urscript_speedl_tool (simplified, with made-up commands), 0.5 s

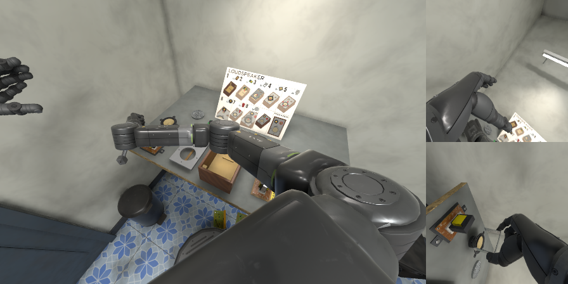R -295 459 466, 34 67 66, -86 -6 50, 35, tips 15 13 125, 15 82 125, 6 45 63, -10 42 56, -22 42 51. L -355 138 251, 77 6 63, 58 34 -74, 96, tips 15 12 123, 21 -106 124, 4 -106 125, -13 -107 122, -28 -104 102. Base. Head -29 50. Camera 615, 0 77 64, 100 0 0

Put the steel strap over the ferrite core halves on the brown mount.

right: speedl(in_tool([0.069, 0.052, 0.014, 0.02, -0.12, -0.11]), a=5)
right: rq_move(201)
right: set_thumb([0.000, 0.000, 0.000])
right: set_index([0.000, 0.000, 0.000])
right: set_middle([0.000, 0.000, 0.000])
right: set_ring([0.000, 0.000, 0.000])
right: set_little([0.000, 0.000, 0.000])
left: speedl(in_tool([0.000, 0.000, 0.001, 0.00, 0.00, 0.00]), a=5)
left: rq_move(0)
left: set_thumb([0.000, 0.000, 0.000])
left: set_index([0.000, 0.000, 0.000])
left: set_middle([0.000, 0.000, 0.000])
left: set_ring([0.000, 0.000, 0.000])
left: set_little([0.000, 0.000, 0.000])
set_base([0.000, 0.000, 0.000])
set_head([0.00, 0.00])
